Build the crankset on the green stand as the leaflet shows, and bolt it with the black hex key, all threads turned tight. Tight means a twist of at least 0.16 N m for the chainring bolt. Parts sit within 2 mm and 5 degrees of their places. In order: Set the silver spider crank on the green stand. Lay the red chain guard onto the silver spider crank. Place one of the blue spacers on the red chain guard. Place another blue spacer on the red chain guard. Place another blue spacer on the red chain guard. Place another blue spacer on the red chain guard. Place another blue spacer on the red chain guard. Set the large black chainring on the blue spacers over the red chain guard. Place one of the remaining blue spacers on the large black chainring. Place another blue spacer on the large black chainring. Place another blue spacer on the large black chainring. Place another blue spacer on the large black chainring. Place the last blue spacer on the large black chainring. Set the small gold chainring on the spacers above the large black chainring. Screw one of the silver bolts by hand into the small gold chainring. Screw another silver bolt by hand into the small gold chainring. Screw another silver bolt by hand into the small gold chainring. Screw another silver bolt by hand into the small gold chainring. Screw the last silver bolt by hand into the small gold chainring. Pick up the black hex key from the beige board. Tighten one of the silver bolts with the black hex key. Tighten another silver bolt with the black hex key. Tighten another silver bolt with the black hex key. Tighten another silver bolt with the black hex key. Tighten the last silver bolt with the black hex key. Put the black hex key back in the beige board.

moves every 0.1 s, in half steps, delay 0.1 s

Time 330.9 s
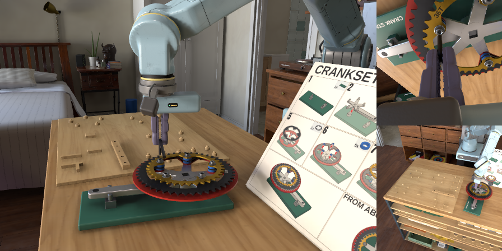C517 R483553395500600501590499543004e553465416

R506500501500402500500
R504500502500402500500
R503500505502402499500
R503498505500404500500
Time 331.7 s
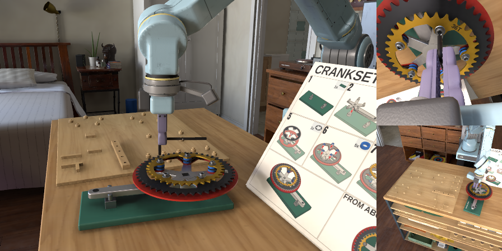C517 R484553396499600500474500597004e546459429

R499500506500402500500
R498500504500400500500
R498498504500402500500
R498498504500402500500
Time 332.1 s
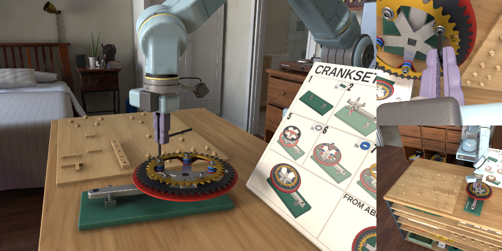C517 R484553397500600500415500553004e541458436

R495500503498402501500
R494500501498402501500
R496500500500402500500
R496500500500402500500
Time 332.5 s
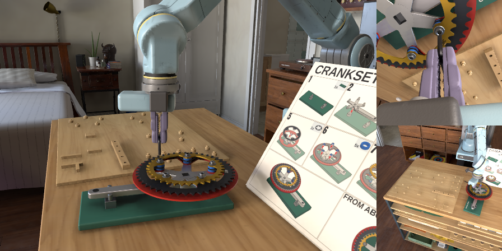C517 R483552398500600499402500482004e537459442

R496502500500402500500
R494500499500402500500
R495500496500400500500
R495500496499400498500
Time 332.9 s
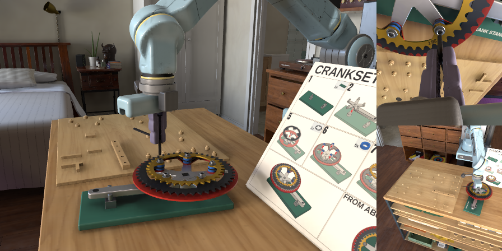C517 R482553397501600499447500416004e532461447

R496502498499400498500
R498500497500404500500
R500498496500420500500
R501500497500438500500
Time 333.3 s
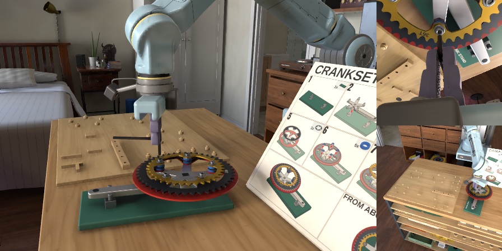C517 R481553396502600500513500401004e529464450

R499500498500466500500
R502500499500490500500
R500500500
hold
